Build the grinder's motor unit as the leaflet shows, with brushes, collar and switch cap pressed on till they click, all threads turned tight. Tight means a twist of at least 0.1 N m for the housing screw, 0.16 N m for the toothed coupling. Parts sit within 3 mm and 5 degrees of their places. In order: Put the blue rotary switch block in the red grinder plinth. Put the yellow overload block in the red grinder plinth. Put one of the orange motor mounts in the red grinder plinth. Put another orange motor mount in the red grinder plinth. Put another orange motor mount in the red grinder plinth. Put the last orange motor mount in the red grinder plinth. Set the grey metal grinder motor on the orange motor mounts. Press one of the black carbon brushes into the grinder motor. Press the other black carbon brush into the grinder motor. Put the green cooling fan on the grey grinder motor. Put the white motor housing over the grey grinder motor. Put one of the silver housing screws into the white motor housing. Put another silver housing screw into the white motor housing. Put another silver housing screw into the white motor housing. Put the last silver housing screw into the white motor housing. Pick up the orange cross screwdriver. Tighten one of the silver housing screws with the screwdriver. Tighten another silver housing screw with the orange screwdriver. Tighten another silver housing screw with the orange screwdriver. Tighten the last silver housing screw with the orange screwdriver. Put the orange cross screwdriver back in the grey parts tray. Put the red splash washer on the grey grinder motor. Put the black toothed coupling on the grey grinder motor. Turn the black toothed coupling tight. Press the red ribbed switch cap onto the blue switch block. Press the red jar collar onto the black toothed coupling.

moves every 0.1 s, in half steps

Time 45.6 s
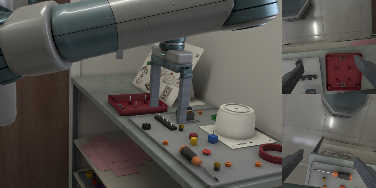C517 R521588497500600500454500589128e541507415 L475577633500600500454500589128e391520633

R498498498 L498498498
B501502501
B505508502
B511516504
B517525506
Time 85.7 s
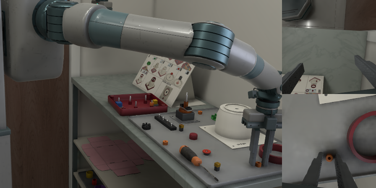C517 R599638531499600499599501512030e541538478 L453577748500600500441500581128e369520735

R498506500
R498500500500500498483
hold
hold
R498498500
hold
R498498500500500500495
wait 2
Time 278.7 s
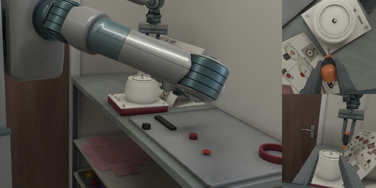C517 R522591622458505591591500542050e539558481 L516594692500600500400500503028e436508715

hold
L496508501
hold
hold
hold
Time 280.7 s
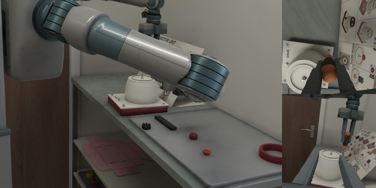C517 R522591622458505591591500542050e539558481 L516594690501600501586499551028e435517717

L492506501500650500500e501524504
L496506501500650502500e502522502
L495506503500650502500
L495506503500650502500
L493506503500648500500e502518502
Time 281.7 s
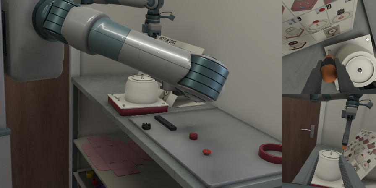C517 R522591622458505591591500542050e539558481 L516594691500600500514500401028e435522719

L496488501500528500500
L496486499500456500500e500492498
L496488497500402500500e505486495
L497492495500370500500e505488495
L499496496500356500500e507488493
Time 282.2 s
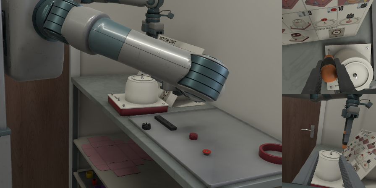C517 R522591622458505591591500542050e539558481 L515593691500600500553500415028e434521718

L498498500498350500500
L500498502498348500500e505488495
L500498498500346500500
L498496498500346500500
L498498498500346500500e510486492
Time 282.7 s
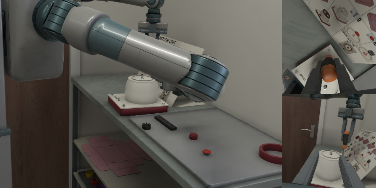C517 R522591622458505591591500542050e539558481 L516593690500600500600500502028e435518718

L500496500500348500500
L500498500500348500500
L500498502500346500500e505486493
L499498504498346500500
L499498506498346500500e505482493
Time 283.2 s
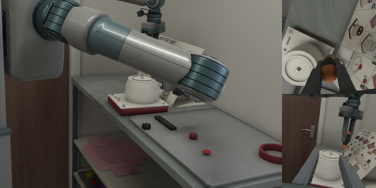C517 R522591622458505591591500542050e539558481 L517593691500600500549500587028e435515717

L497498506498346500500
L497498504500346500500
L498498502500346500500e506482491
L498496502500346500500
L496496501500346500500e504478491
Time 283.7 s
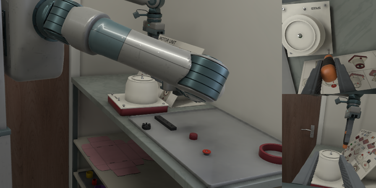C517 R522591622458505591591500542050e539558481 L517593691500600500449500586028e436511716

L495498503498348500500
L496498501500348500500e504478491
L496498501500354500500
L496508501500388500500
L496516501500428500500
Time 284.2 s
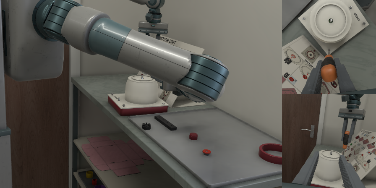C517 R522591622458505591591500542050e539558481 L516593692500600500401500511028e436507714

L494516501500464498500
hold
hold
hold
hold
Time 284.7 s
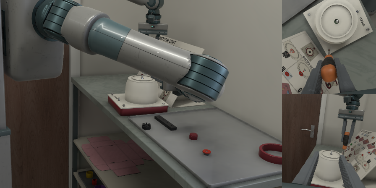C517 R522591622458505591591500542050e539558481 L516594691501600501400501500028e436507714

hold
L498508500500544500500e504512501
L498508500500590500500e504518503
L498508500500626500500e503524505
L498506500500640500500e503528507
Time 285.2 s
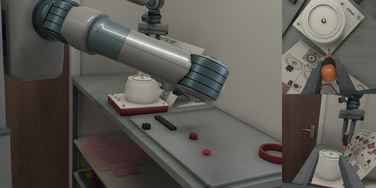C517 R522591622458505591591500542050e540558481 L516594691500600501409500542028e436508715

L498506500500646500500
L498506498500648500500
L496506497500648500500e505530505
L496506497500648500500
L496506497500650500500e501524504
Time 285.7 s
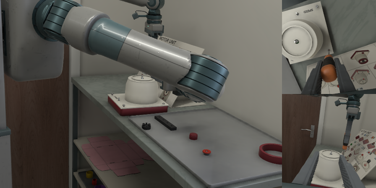C517 R522591622458505591591500542050e539558481 L517594691501600500485500599028e436513716

L494506497500650500500
L494506497500650500500e501522504
L494506499500650500500
L494506499500650500500
L494506499500648500500e501524504
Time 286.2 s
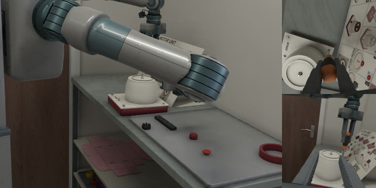C517 R522591622458505591591500542050e539558481 L516594691501600500575499566028e435516717

L494506501500648500500
L492506501500648500500e499518504
L494506501500650500500e502518502
L494506501500650500500
L493506503500650500500
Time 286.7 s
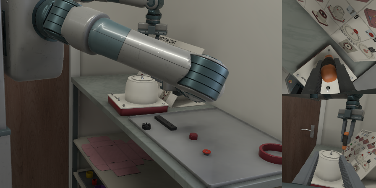C517 R522591622458505591591500542050e539558481 L516594691500600500596500473028e435519718

L493506503500650500500e502518502
L493506503500650500500
L495506503500650500500
L496506501502648500500e502514500
L495504503500638500500
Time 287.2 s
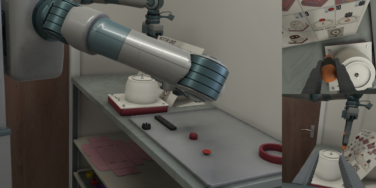C517 R522591622458505591591500542050e539558481 L516594691500600500530500405028e435522719

L495496503500590500500
L496488501500530500500
L496486499500458500500
L496488497500404500500e505488495
L497492495500370500500e505488495
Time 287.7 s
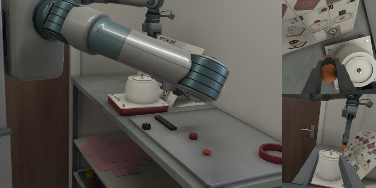C517 R522591622458505591591500542050e539558481 L516593691500600500534500406028e434522719

L499496496500354500500e503484494
L498496498500350500500
L498498498500348500500
L498498498500346500500e503486494
L500498498500346500500
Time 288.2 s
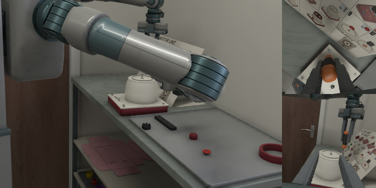C517 R522591622458505591591500542050e539558481 L516593691500600500598500480028e435519718

L500498502498346500500
L500498502498346500500e507488493
L500498502500346500500
L500498502500346500500e508482491
L500498500500348500500
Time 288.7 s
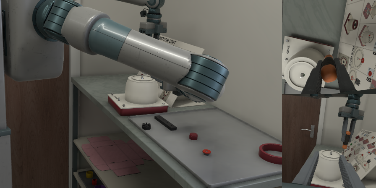C517 R522591622458505591591500542050e539558481 L516593691500600500567500575028e435516717

L500496502500348500500e503482492
L498498502500346500500
L497498506498346500500e503482492
L497498504498346500500
L497496504500346500500
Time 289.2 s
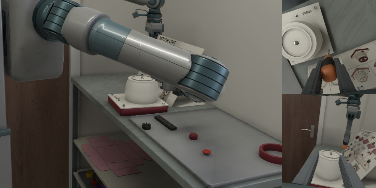C517 R522591622458505591591500542050e539558481 L517593691500600500469500595028e436512716

L496496501500346500500e506480491
L496498501500346500500
L494496501500346498500e502472490
L491500502498354498500
L495508505498388500500
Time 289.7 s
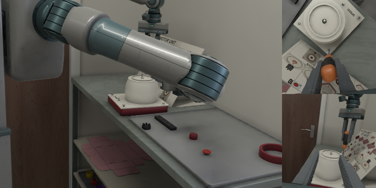C517 R522591622458505591591500542050e539558481 L516593691501600500403500524028e436507714

L495516503498428500500
hold
hold
hold
hold
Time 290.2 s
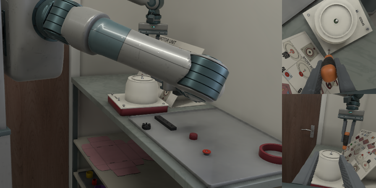C517 R522591622458505591591500542050e539558481 L516594692500600500400500501028e436507714

L496506499500500500500
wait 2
L498506500500544500500e506510499
L498506500500590500500
L500506500500626500500
L500506500500640500500e503530507
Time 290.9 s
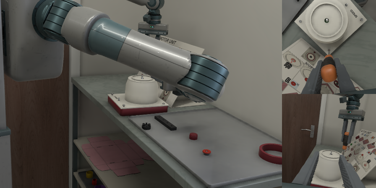C517 R522591622458505591591500542050e539558481 L516594691500600500406500535028e436508714

L498506498500646500500
L498506498500648500500
L494506497500650498500e501528508
L496506497500650500500
L496506497500648500500e499524506
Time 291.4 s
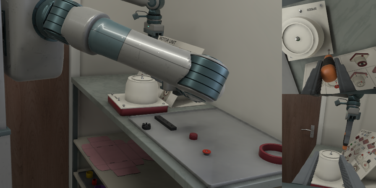C517 R522591622458505591591500542050e539558481 L517594691500600500477500597028e436512716

L496506497500648500500
L494506497500648500500e501524504
L494506497500650500500
L494506499500650500500e501522504
L494506499500650500500
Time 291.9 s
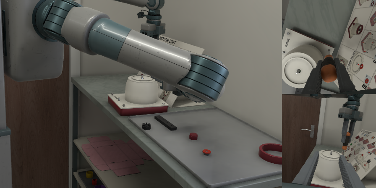C517 R522591622458505591591500542050e539558481 L516594691500600500569499573028e436516717

L492506499500650500500
L492506501500650500500e499518504
L492506501500650500500
L491506502500648500500
L493506503500648500500e502518502
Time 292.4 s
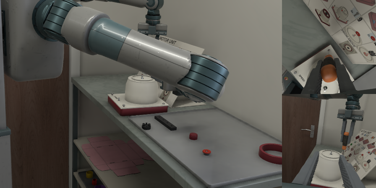C517 R522591622458505591591500542050e539558481 L516594690501600500598499482028e435519718

L493506503500648500500
L493506505500650500500
L496506501502650500500e504520501
L496506501502650500500
L496504501502640500500
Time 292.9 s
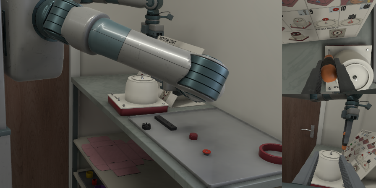C517 R522591622458505591591500542050e539558481 L515594691501600500538500408028e434521719

L495496503500590500500
L496488501500528500500e505496497
L496486501498456500500e507488495
L496486497500404500500e507484493
L497492495500370500500e507486493
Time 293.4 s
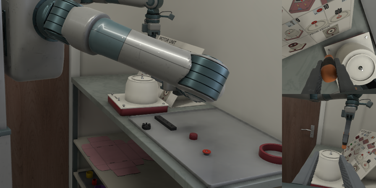C517 R522591622458505591591500542050e539558481 L515593691501600500525500403028e434521719

L499496496500356500500e507488493
L498498500498350500500
L500498500498348500500e507488493
L498498500498346500500
L501496496500346500500
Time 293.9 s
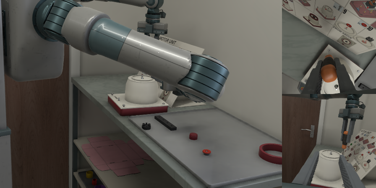C517 R522591622458505591591500542050e539558481 L516593691501600500595499469028e434518718

L500496498500346500500e510486492
L500498498500346500500
L499498504498346500500e510484492
L499498504498346500500
L497498504498346500500e508482491
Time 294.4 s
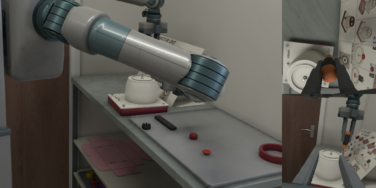C517 R522591622458505591591500542050e539558481 L516593691501600500575500566028e435515717

L500498500500348500500
L498498500500348500500
L498496500500348500500e506482491
L497496506498346500500
L497498506498346500500e504476491
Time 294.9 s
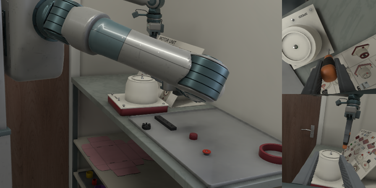C517 R522591622458505591591500542050e539558481 L517593691500600500481500598028e436511716

L495498505498346500500
L495498503500346500500
L496498501500346500500e506478489
L496500501500354500500
L496506501500388500500
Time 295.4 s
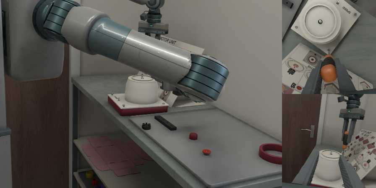C517 R522591622458505591591500542050e539558481 L516593691500600500406500533028e436506714

L496516501500428500500
hold
L494510499500484498500
hold
hold
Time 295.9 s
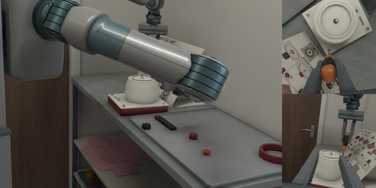C517 R522591622458505591591500542050e539558481 L516595691501600501400501502028e436506714

hold
hold
L497508504498546500500e506514501
L498508500500590500500e506520503
L498508500500626500500e505526505
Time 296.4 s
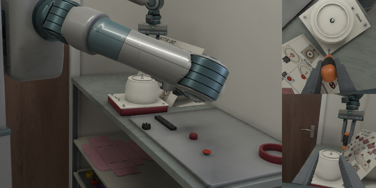C517 R522591622458505591591500542050e540558481 L516595692501600500402501519028e436506714

L498506500500640500500e505532507
L498506500500646500500
L498506498500648500500e502534509
L498506498500648500500
L496506497500650500500e505528505
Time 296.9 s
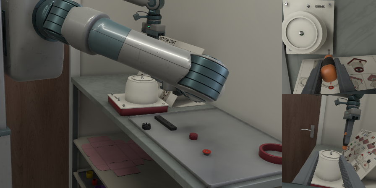C517 R522591622458505591591500542050e539558481 L517595691500600500459500591028e436511715

L496506497500650500500
L496506497500650500500e503528505
L494506497500648500500
L494506497500648500500e501524504
L494506499500648500500
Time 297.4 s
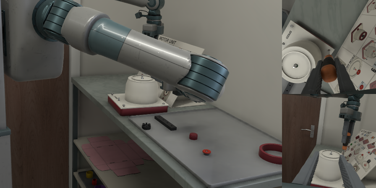C517 R522591622458505591591500542050e539558481 L517595691500600501554499584028e436515716

L492506499500650500500e501522504
L492506499500650500500e499524506
L492506501500650500500e501522504
L492506501500650500500e501522504
L491506502500650500500e501522504
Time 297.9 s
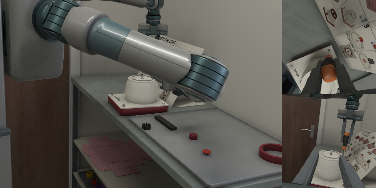C517 R522591622458505591591500542050e539558481 L516595690501600501600499500028e435518718

L493506503500648500500e504522503
L495506503500648502500
L497506504500648502500e504522501
L495506505500650500500
L495506503500650500500e500514502
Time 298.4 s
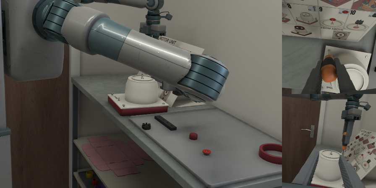C517 R522591622458505591591500542050e539558481 L516595691500600500555500417028e435521718

L495504503500640500500
L495496503500590500500
L496488501500528500500
L496486499500458500500
L494488497500404500500e505486495
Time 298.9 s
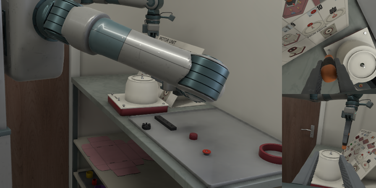C517 R522591622458505591591500542050e539558481 L516594691500600499510499400028e434522719

L496492497500370500500e507484493
L497496495500356500500e507486493
L499496496500350500500
L501498496500348500500e510488492
L500498498500346500500
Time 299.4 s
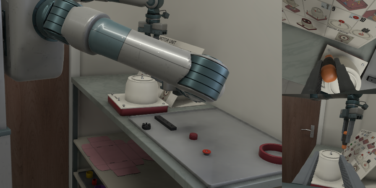C517 R522591622458505591591500542050e539558481 L516593691500600500586500449028e435519718

L500498498500346500500e505486493
L500498500500346500500
L500498500500346500500e508484491
L499498504498346500500
L499498504498346500500e505482493
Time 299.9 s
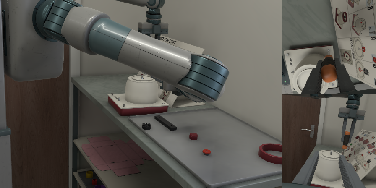C517 R522591622458505591591500542050e539558481 L516593690500600500587500548028e435515717

L500496502500346500500
L498496502500346500500
L498498502500348500500e506482491
L498498502500348500500
L497498504500346500500
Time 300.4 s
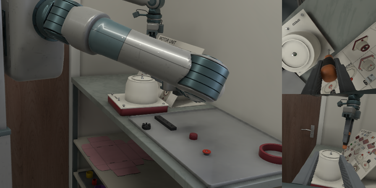C517 R522591622458505591591500542050e539558481 L517593691500600500503500600028e436511716

L497498506498346500500e506480491
L493498505498346498500
L494496501500346498500
L496498499500346500500e504476489
L493498503498354500500
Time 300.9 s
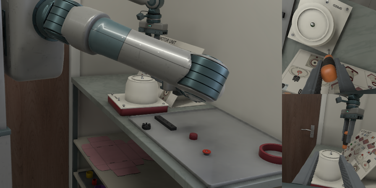C517 R522591622458505591591500542050e539558481 L516593691500600500415500552028e436507714

L497506504498388500500
L495516503498428500500
L496516501500464500500
hold
hold
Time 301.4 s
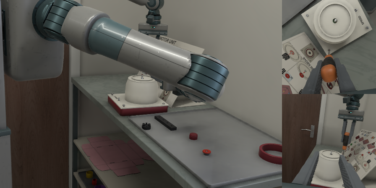C517 R522591622458505591591500542050e539558481 L516595692500600500400500503028e436505713

hold
hold
hold
L498508500500546500500e504512501
L498508500500590500500e504520503
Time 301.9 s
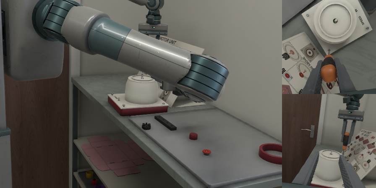C517 R522591622458505591591500542050e539558481 L516595692500600500400500507028e436505713

L500508500500626500500e503526505
L500508500500640500500e503530507
L498508498500646500500e502532509
L496506497500648498500e500532510
L494506497500648498500
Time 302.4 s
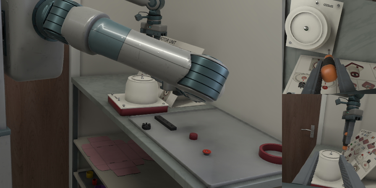C517 R522591622458505591591500542050e539558481 L517595691500600500443500582028e436509715

L496506497500648500500e499528508
L496506497500650500500
L496506497500650500500
L494506497500650500500e503526505
L494506497500648500500
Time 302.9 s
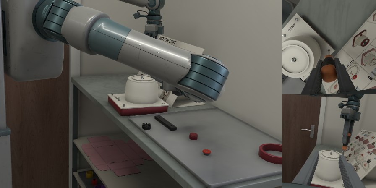C517 R522591622458505591591500542050e539558481 L517595691500600500537500593028e436514716

L494506499500648500500
L494506499500650500500e501524504
L492506499500650500500
L492506501500650500500
L492506501500648500500e497520506
